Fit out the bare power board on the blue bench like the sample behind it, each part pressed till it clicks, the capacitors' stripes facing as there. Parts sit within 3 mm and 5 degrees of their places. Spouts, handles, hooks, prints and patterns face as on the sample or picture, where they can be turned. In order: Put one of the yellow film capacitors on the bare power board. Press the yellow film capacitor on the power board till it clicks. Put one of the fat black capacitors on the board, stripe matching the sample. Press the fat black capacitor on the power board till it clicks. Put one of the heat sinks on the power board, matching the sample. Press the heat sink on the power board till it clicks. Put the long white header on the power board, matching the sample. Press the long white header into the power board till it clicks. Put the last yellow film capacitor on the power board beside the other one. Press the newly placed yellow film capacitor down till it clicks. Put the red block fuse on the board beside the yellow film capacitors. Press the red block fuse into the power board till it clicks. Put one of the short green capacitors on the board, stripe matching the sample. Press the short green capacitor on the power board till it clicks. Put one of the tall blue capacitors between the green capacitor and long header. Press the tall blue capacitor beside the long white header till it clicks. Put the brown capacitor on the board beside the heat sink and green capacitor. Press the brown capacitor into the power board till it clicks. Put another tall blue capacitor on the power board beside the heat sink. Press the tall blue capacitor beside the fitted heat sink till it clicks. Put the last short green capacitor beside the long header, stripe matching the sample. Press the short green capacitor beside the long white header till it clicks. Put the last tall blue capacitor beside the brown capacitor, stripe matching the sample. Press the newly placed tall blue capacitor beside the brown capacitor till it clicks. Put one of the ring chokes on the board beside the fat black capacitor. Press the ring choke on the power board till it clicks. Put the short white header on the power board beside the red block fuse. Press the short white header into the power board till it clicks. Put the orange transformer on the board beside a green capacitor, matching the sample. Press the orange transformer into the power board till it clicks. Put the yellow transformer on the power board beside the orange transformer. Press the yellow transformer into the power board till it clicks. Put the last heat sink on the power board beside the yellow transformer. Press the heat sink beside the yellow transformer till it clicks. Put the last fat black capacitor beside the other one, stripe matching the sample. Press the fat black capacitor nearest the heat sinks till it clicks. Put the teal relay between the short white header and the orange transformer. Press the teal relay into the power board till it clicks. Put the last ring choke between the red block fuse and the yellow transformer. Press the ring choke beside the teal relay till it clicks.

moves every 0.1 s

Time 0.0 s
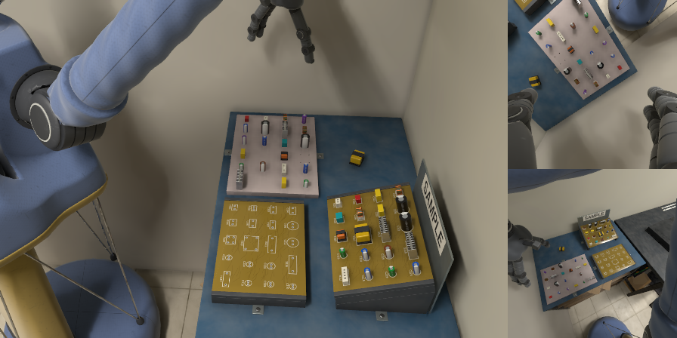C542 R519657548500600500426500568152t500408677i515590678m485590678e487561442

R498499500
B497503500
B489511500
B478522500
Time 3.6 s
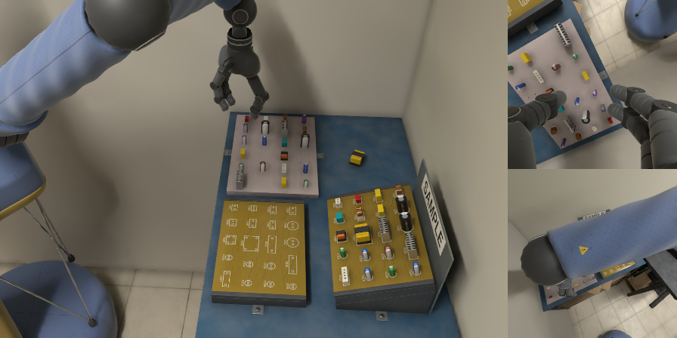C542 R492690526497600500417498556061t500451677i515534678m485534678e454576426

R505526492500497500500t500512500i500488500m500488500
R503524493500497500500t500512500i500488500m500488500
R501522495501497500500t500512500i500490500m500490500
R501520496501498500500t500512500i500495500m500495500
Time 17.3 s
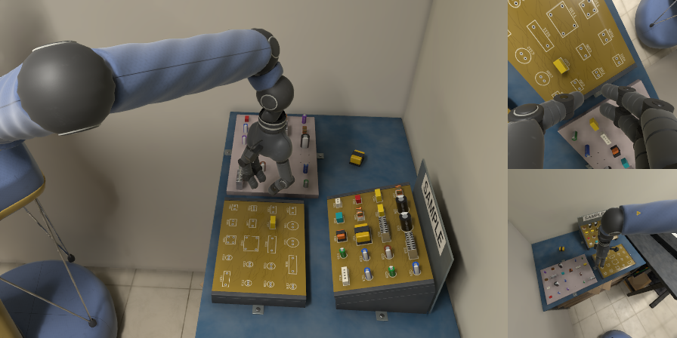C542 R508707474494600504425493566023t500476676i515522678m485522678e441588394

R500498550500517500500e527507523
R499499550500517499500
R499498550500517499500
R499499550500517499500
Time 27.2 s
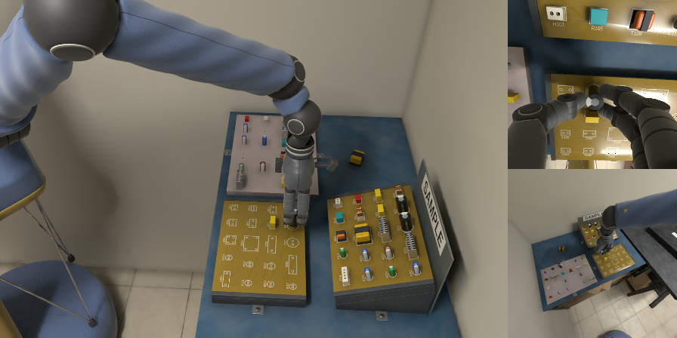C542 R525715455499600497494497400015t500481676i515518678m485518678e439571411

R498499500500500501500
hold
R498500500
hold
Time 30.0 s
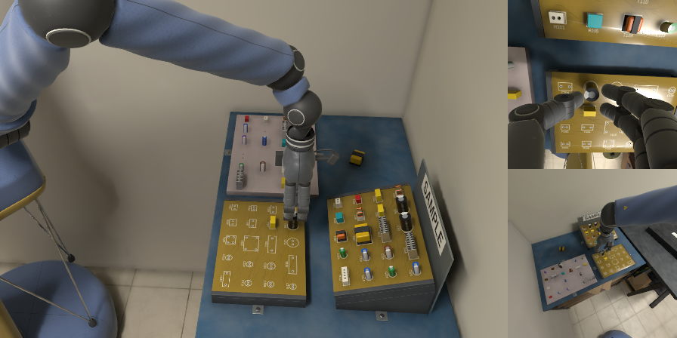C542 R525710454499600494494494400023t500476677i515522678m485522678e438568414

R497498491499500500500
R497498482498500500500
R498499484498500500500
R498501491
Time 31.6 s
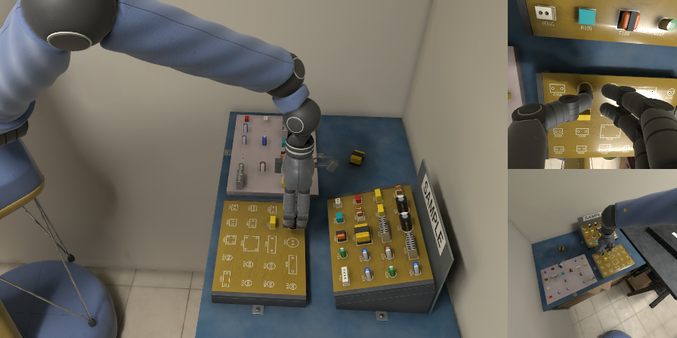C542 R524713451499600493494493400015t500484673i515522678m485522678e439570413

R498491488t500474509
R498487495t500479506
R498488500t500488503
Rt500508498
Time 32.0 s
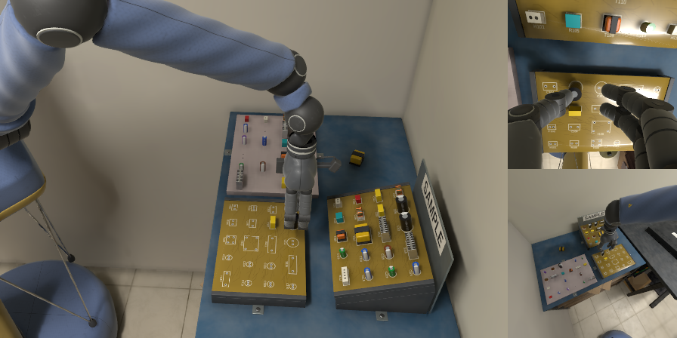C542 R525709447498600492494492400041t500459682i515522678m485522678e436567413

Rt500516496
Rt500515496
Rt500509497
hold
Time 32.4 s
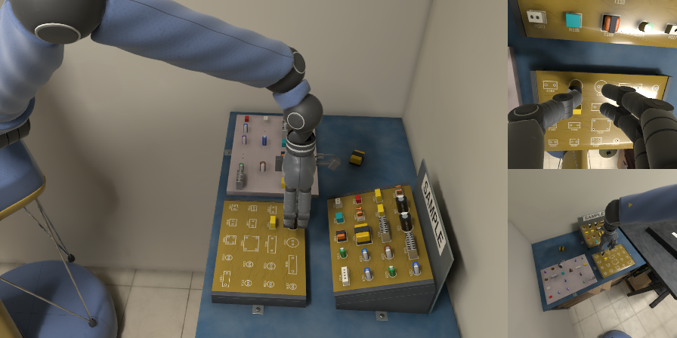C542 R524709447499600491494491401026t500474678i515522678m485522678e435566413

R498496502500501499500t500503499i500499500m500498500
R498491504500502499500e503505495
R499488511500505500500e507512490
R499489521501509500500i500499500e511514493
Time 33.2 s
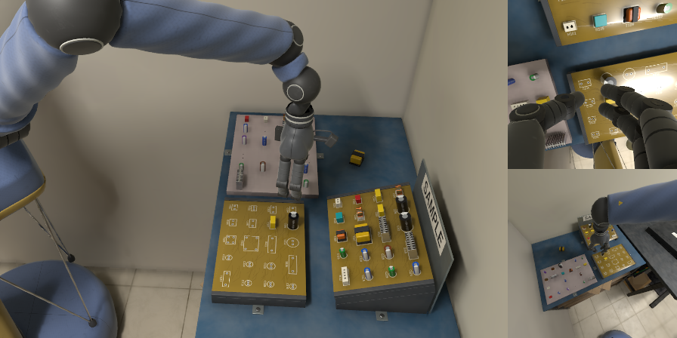C542 R524703464499600493470493405021t500477677i515521678m485520678e441571414

R499499551501522499500
R499499551501522499500
R499499551502522499500
R499499551502522500500
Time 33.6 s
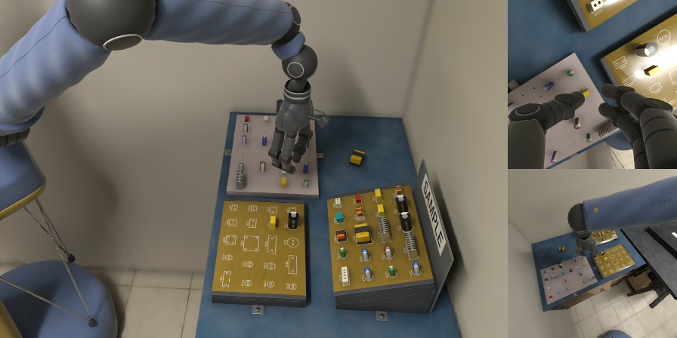C542 R524703487498600494440494420021t500477677i515521678m485520678e451574423

R499498551502522500500
R499499552501522499500
R499499551501522499500
R498498551502522500500
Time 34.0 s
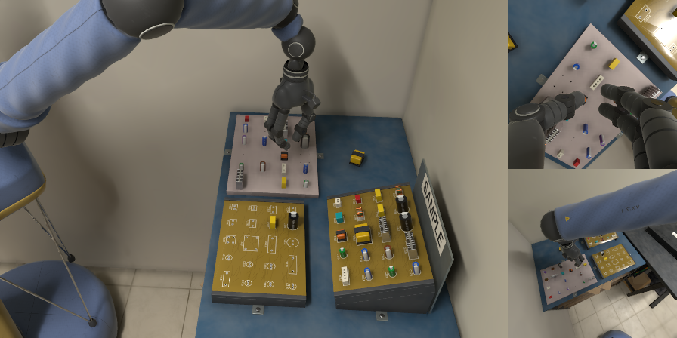C542 R525704512497600495415495448021t500477677i515521678m485520678e459576437

R498498551502522500500
R499500551502522499500
R499503549501521499500
R499506546501520500500
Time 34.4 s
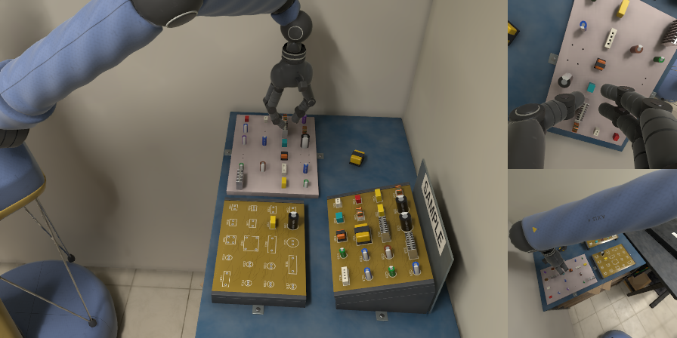C542 R524704535496600497402496479021t500477677i515521678m485520678e466579452

R499511538501517500500
R499516528502514500500
R499517517502511500500
R499515508501508500500
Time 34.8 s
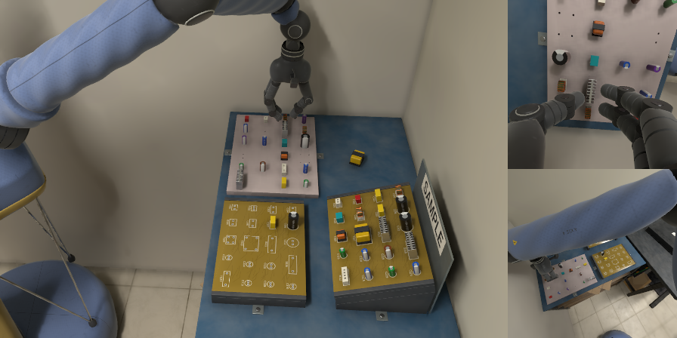C542 R524711548495600499400495502021t500477677i515521678m485520678e471584461

R499511503
R498505501501501499500
hold
hold
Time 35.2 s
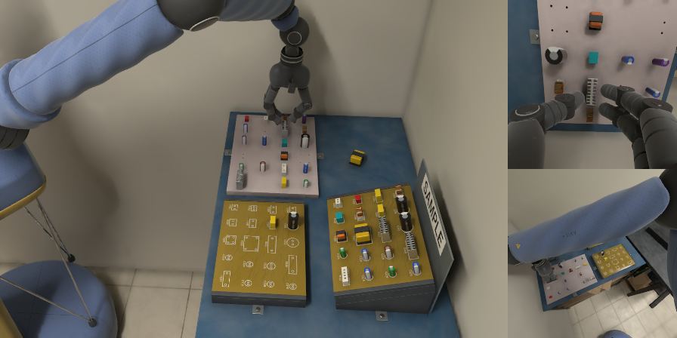C542 R524715549496600500400496505021t500477677i515521678m485520678e472586461

R499498500500500500500
hold
hold
R499502499
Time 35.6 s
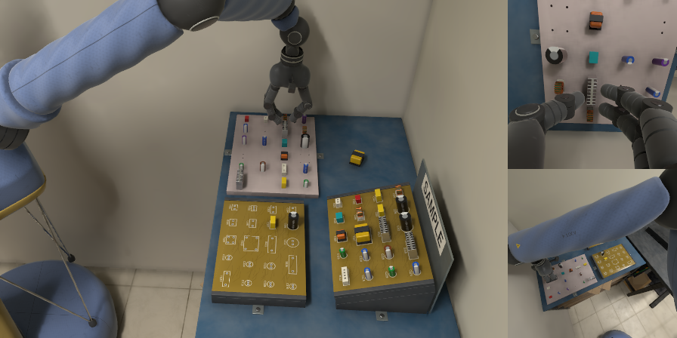C542 R525715549496600500400496505021t500477677i515521678m485520678e472586461

R499506499
R499511499
R499514499
R498512499
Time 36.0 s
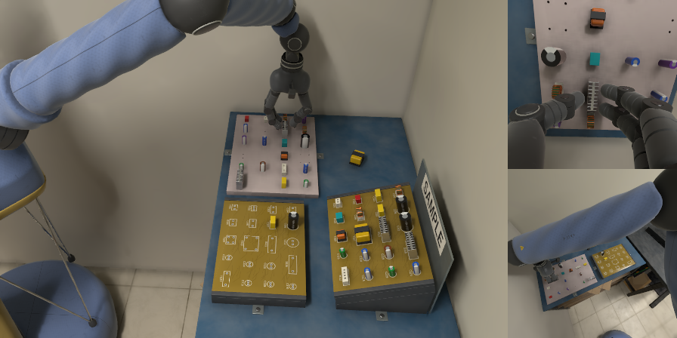C542 R525720549496600500400496505021t500477677i515521678m485520678e474588461

R498508499
R498503500500500500500
hold
hold
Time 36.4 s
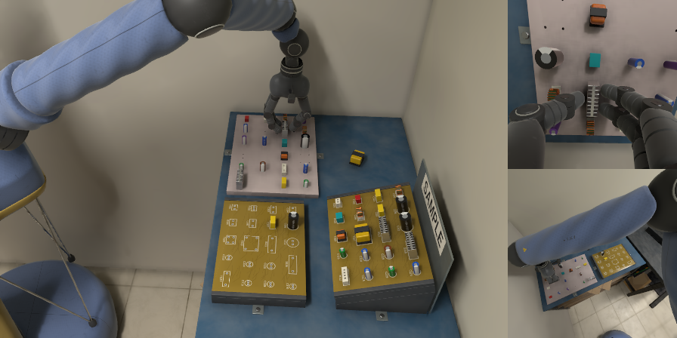C542 R525723548495600500400495505021t500477677i515521678m485520678e475590462

hold
Rt500505500i500495500m500494500
hold
Rt500505500i500495500
Rt500502499i500498499m500498499
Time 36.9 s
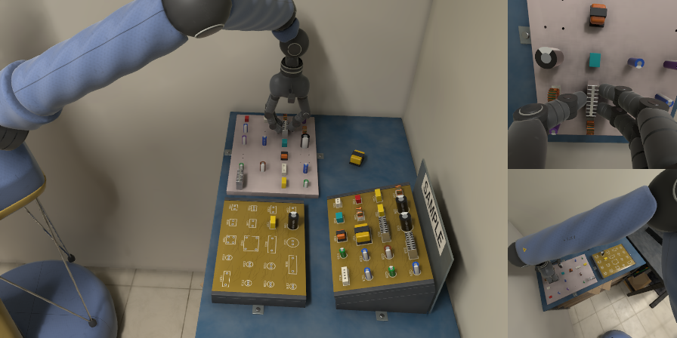C542 R525722548495600500400495505014t500481677i515517679m485517679e475590462

Rt500503499
Rm500498499
Rt500504499i500497499m500496499
hold
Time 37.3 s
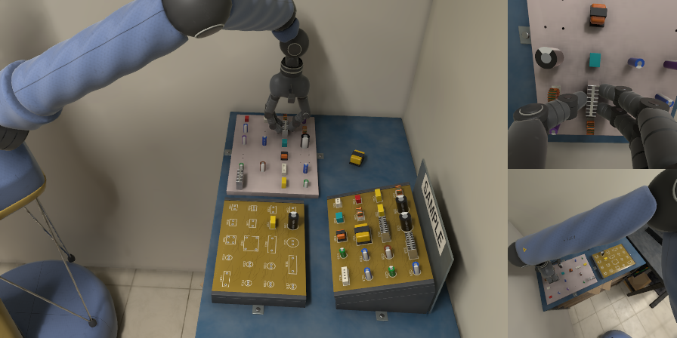C542 R525723548495600500400495505013t500481677i515517678m485517678e475590462

hold
hold
R499496500
R499492500
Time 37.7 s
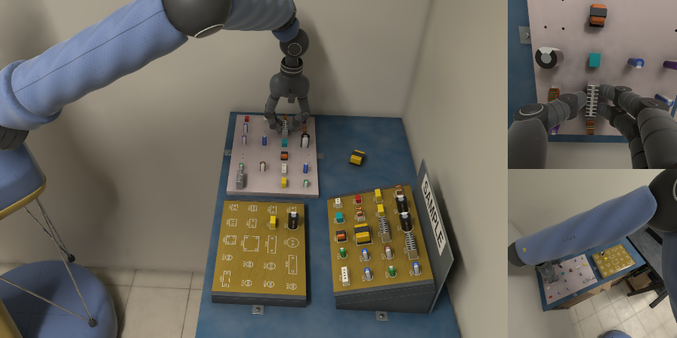C542 R525722548495600500400495505013t500481677i515517678m485516678e475589462

R498488500
R498485500
R498487500
hold
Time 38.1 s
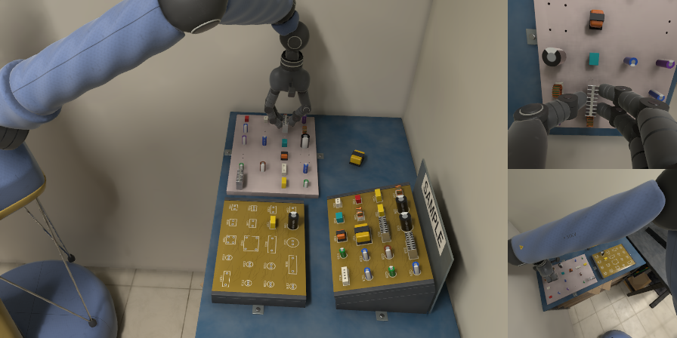C542 R524717549496600500400496505013t500481677i515517678m485516678e473587461

R499497500
hold
hold
R499492500
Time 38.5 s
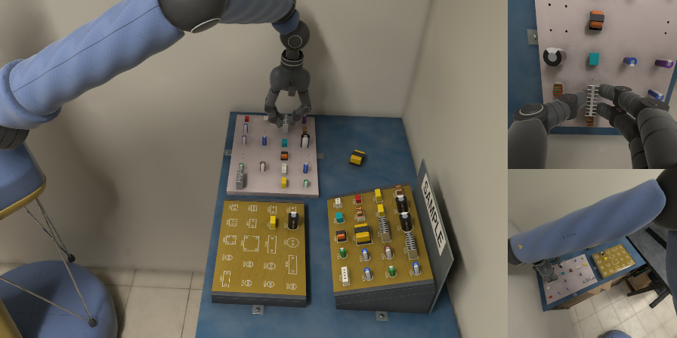C542 R525717549495600500400495505013t500481677i515517678m485516678e473587461

R498485499
R498476494
R498472487
R498475472
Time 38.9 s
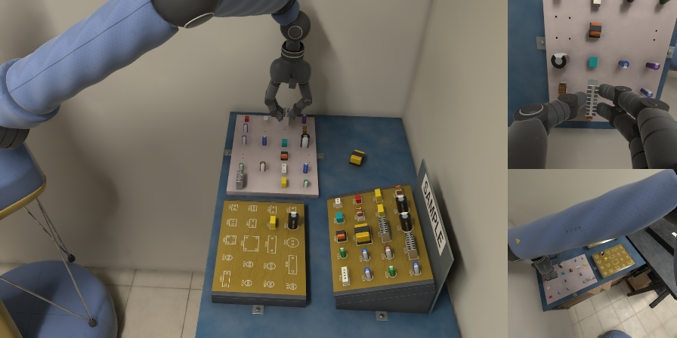C542 R524708546496600500400496505013t500481677i515517678m485516678e470583458

R498482457
R498489449e492505457
R498494447
R498498447499499500500
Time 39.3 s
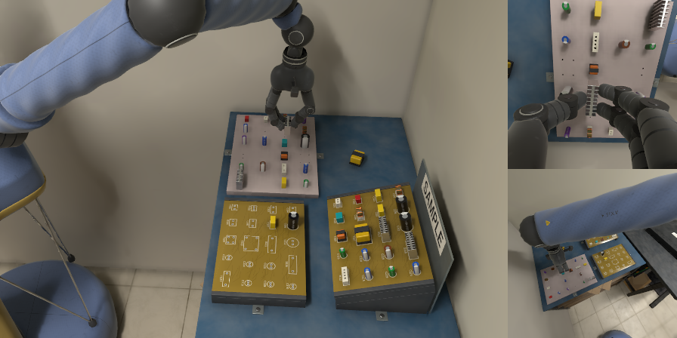C542 R524703525496600501400496505013t500481677i515517678m485516678e465583438

R498498447
R497498446
R497498446
R497499447499500499500
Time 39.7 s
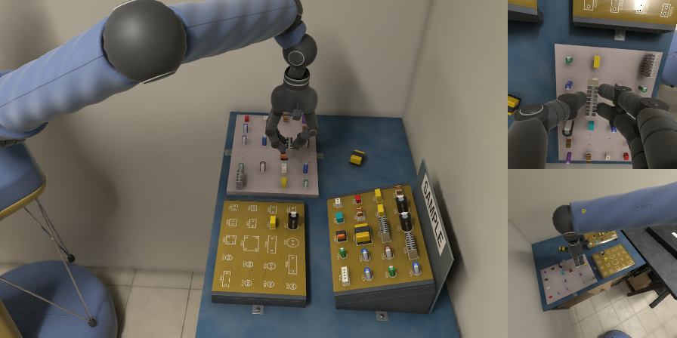C542 R524703501496600501400496504013t500481677i515517678m485516678e459587419

R498499446e479497470
R498498445e477492475
R497496447499499500500e479498474
R497499447e481504472
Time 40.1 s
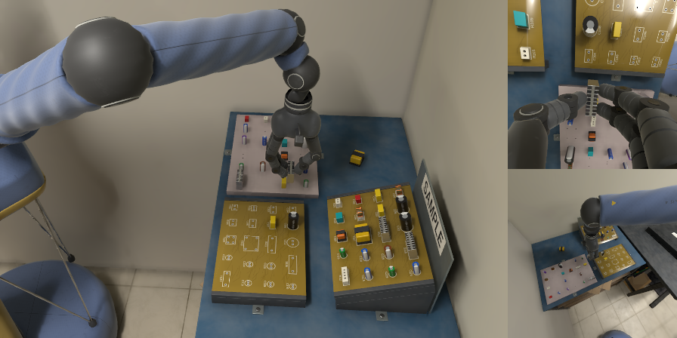C542 R524703481497600501400497504013t500481677i515517678m485516678e448587404

R498499446e480503474
R498498446499500499500
R498498446
R497499446
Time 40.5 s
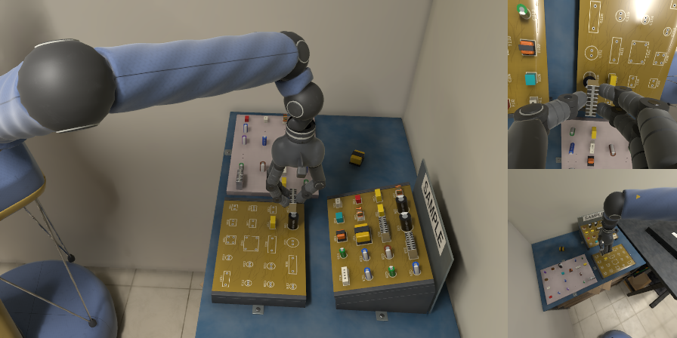C542 R523704457497600502400497503013t500481677i515517678m485516678e438587391

R497500448
R498504450
R498510455
R498517465499499499500
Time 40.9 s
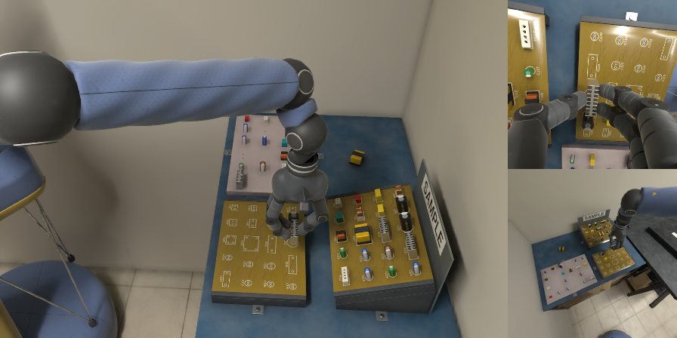C542 R523707432497600502400497503013t500481677i515517678m485516678e429587384

R499520476
R499519488
R498515495
R498508499
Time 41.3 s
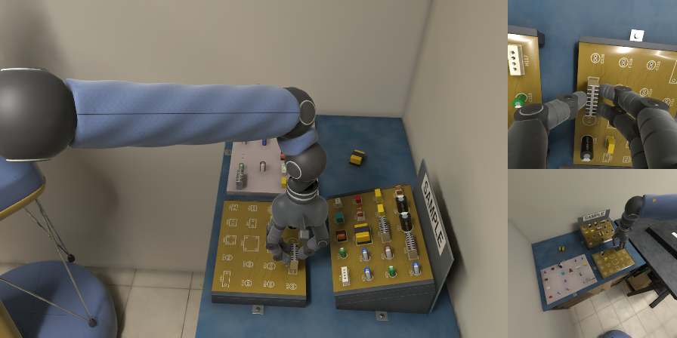C542 R523716425498600501400498503013t500481677i515517678m485516678e429591381

R499502500
hold
hold
R498498501
R498499502
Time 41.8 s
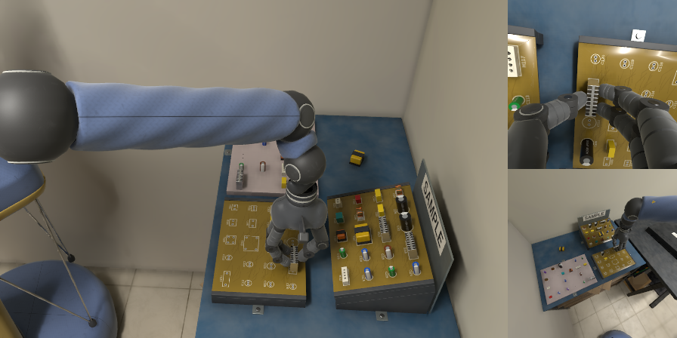C542 R523717425498600501400498503013t500481677i515517678m485516678e429591381

R498499501
R498500500
R498501500
R499502500
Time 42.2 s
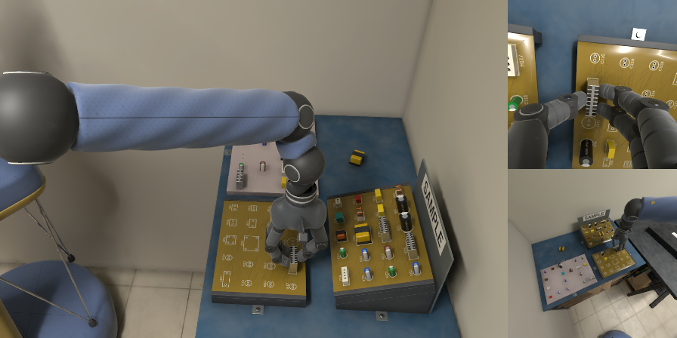C542 R523717425498600501400498503013t500481677i515517678m485516678e429592381

R499501500
R498500500
hold
hold
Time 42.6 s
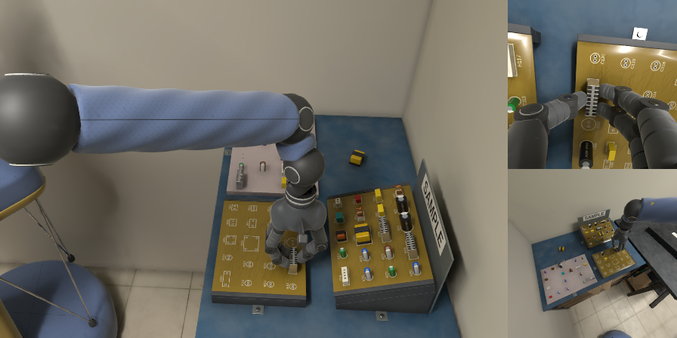C542 R523718425498600501400498503013t500481677i515517678m485516678e430592381

hold
Rt500502499i500499500m500498499
Rt500500501i500499500m500499500
Rt500498500i500502500m500502500
Rt500497500i500503500m500503500
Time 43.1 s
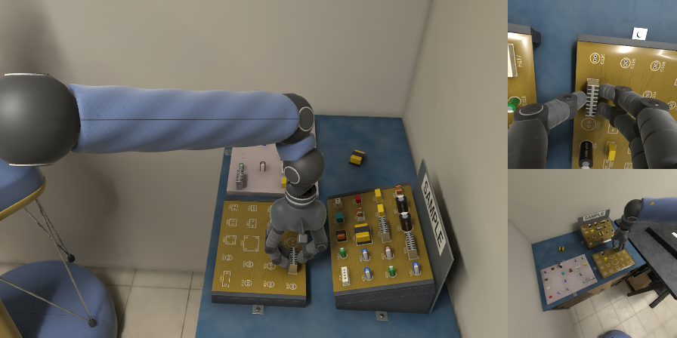C542 R523718425498600501400498503015t500480678i515518678m485517679e430592381

Rt500497500i500504500m500504500
Rt500498500i500502500m500504500
hold
hold
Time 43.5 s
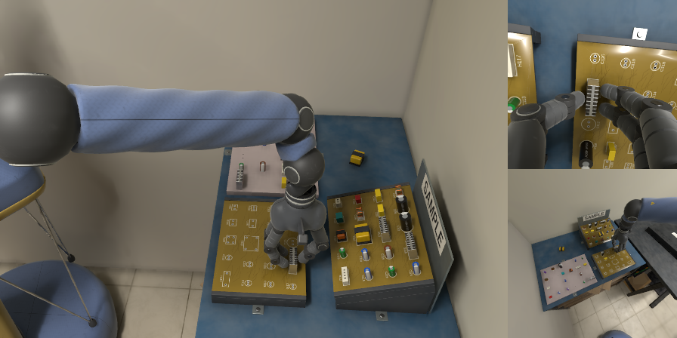C542 R523718425498600501400498503021t500477677i515521678m485521679e430592381

R499496501t500500499
R499490501
R498485500500500501500
R497483500500500503500
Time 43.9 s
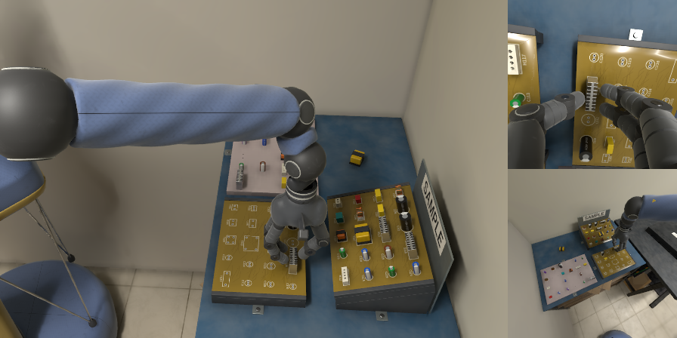C542 R522714425497600501400497503021t500477676i515521678m485521679e429590382

R498486500500500504500m500499500
hold
hold
R498498500
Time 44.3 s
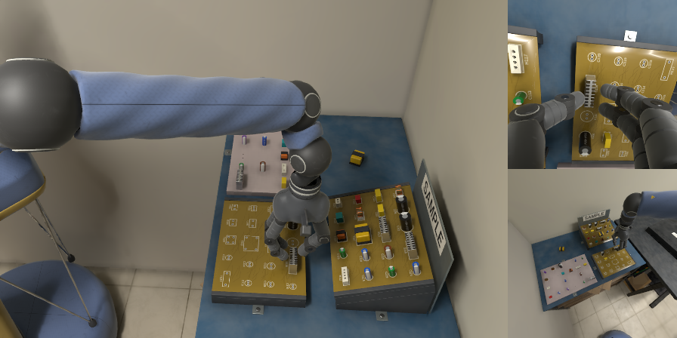C542 R522712425493600501400493503021t500477676i515521678m485521679e430589384

hold
hold
R491499501499500501500
R485499501499500502500
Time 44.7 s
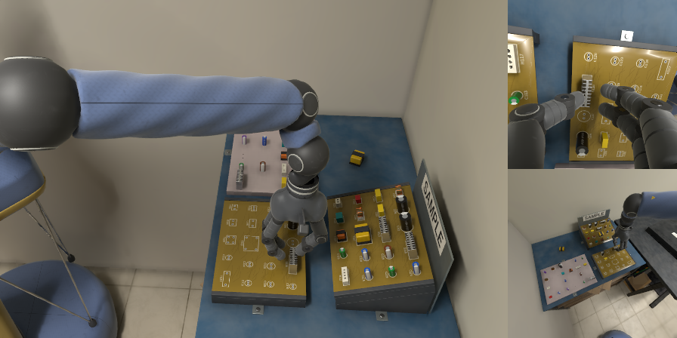C542 R520712426492600500400492503021t500477676i515521678m485520679e430588384

R487499501
R491500500
R495502500
R499503500
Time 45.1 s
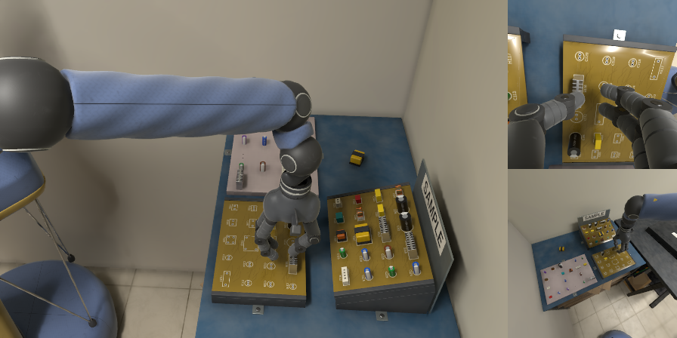C542 R517713426492600500400492503021t500477676i515521678m485520679e428588383

R502504500
R504506499
R506510499
R506514499500500501500t500495503
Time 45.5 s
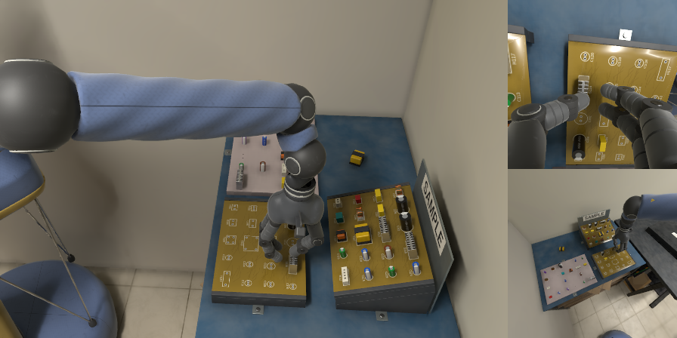C542 R519714426492600500400492503014t500484673i515521678m485520679e430589383

R505516499t500491505
R503518499t500487507
R499517499t500482509
R494514499t500477510
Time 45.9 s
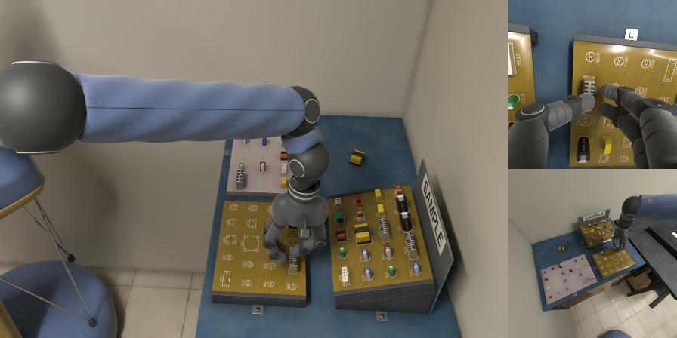C542 R521715426493600500400493503007t500491670i515521678m485520679e432591384

R488507500t500474511
R483498500t500472511
R486490500t500474510
R492486500t500479506
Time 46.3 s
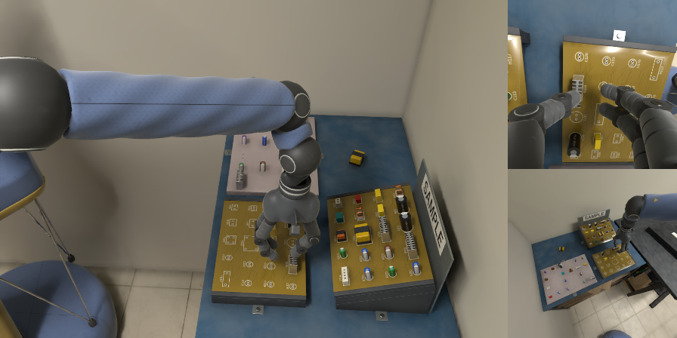C542 R517712425492600500400492503032t500466681i515521678m485520679e428588383

R497488501t500488502
Rt500510497
Rt500516496
Rt500515496
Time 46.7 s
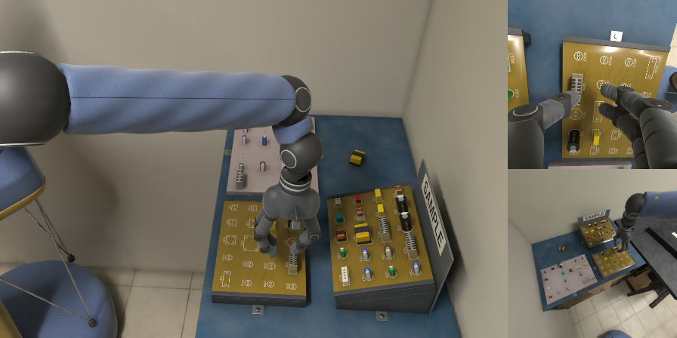C542 R517710426491600500400491503028t500470679i515521678m485520679e427586384

R498497500t500508497m500499500
R499494503t500508497i500496499m500496499
R499490508t500503500i500498500m500499500
R500488518t500501500
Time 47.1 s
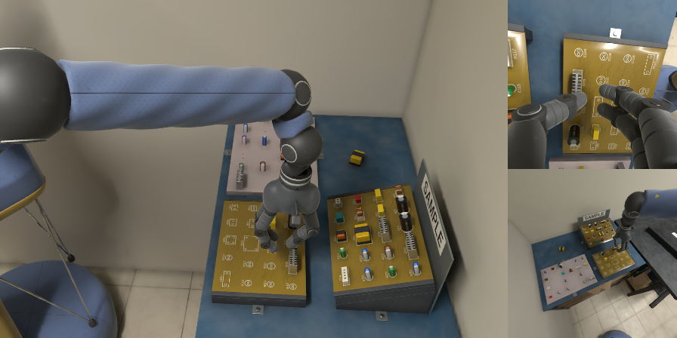C542 R517707428491600500400491503016t500480676i515518678m485518678e427586384

R501489528
R502492540500500499500
R502494548
R502497551
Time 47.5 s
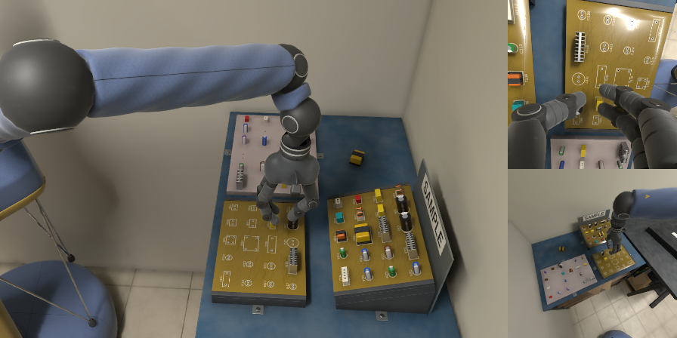C542 R518704447492600499400492503017t500479677i515519678m485519678e433586389

R502499553501501499500
R502499554
R502498553
R503498553501501499500
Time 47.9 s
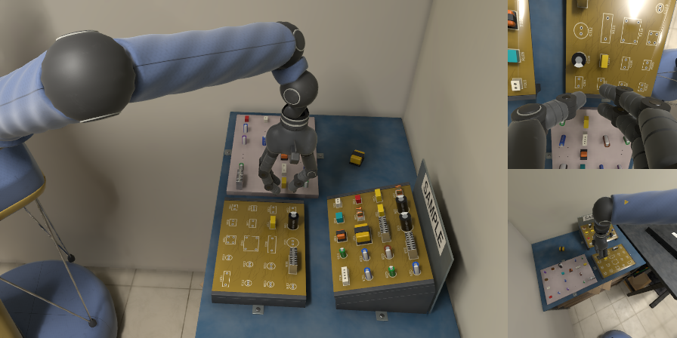C542 R520705470493600499400493504017t500479677i515519678m485519678e444588398

R503499553e525501529
R503500553
R503501553
R502508549501501499500
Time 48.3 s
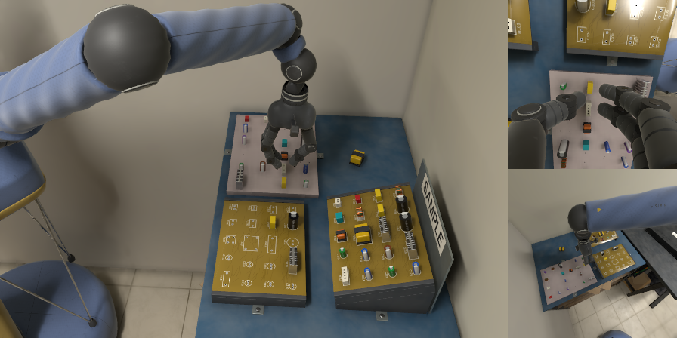C542 R521706494494600499400494505017t500479677i515519678m485519678e455586414

R501514543
R501519532
R501522520
R500520509
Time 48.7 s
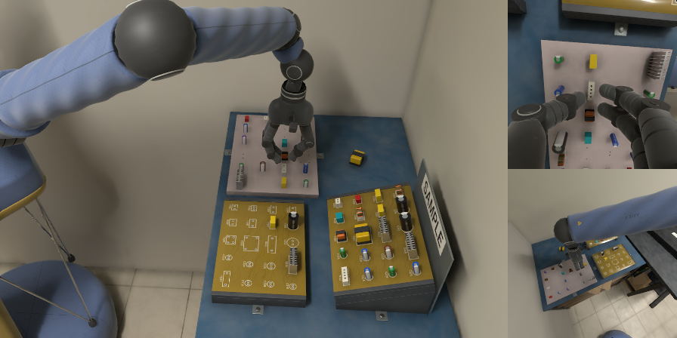C542 R522715506494600499400494505017t500479677i515519678m485519678e463588425

R499515503
R498508501501500499500
hold
R498499500
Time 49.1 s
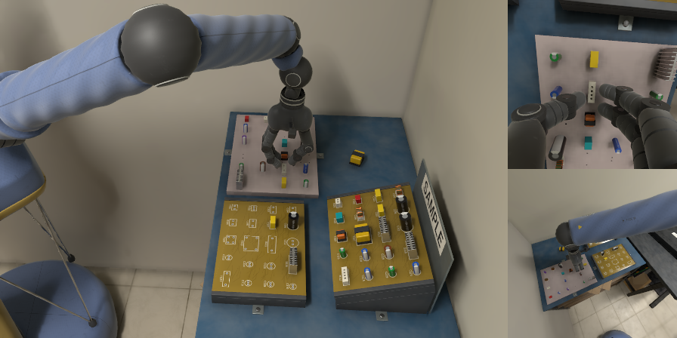C542 R522719507495600500400495505017t500479677i515519678m485519678e464591425

R499499500
hold
hold
R498501500
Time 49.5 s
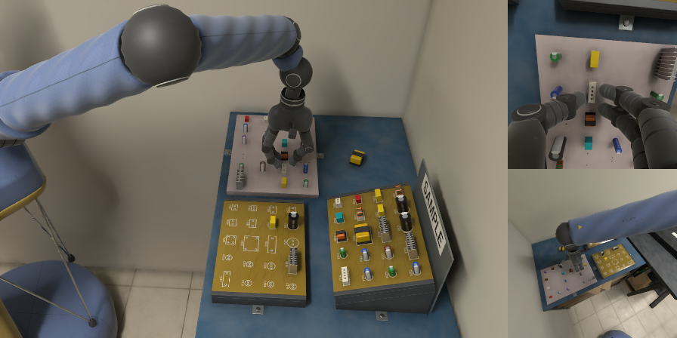C542 R522719507495600500400495505017t500479677i515519678m485519678e464591425

R498504500
R499508500
R499511500500501499500
R499509500
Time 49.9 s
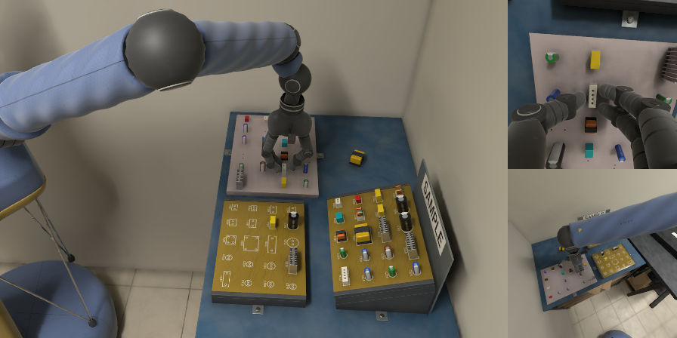C542 R522724507495600500400495506017t500479677i515519678m485519678e466593425

R498505500
R498501500
hold
hold
R499499500t500504500i500496500m500495500
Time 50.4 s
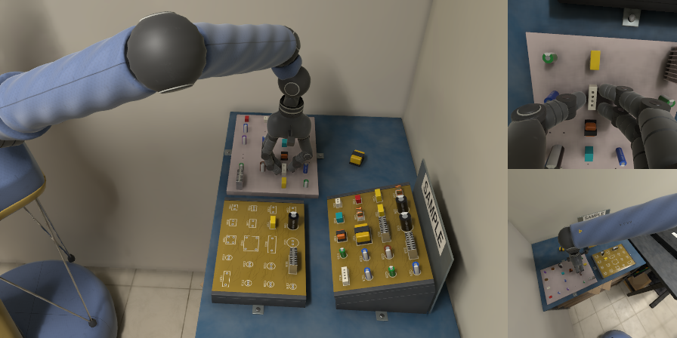C542 R522725507495600500400495506017t500480676i515519678m485519678e466594425

Rt500505500i500495500m500494500
Ri500495500m500494500
Rt500501500i500499500m500498500
Rt500502499i500498499m500498499
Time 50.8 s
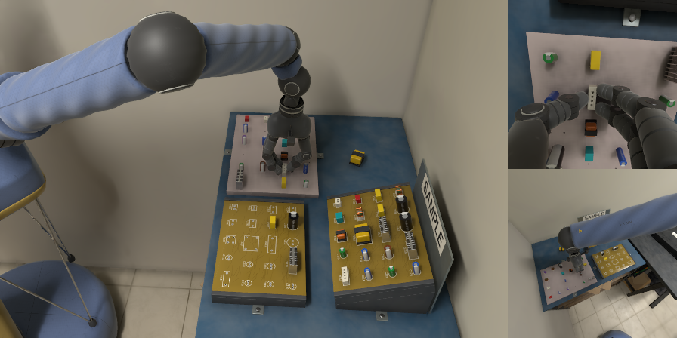C542 R522725507495600500400495506009t500483677i515515679m485515679e466594425

hold
Rt500504499i500497499m500496499
hold
hold
hold
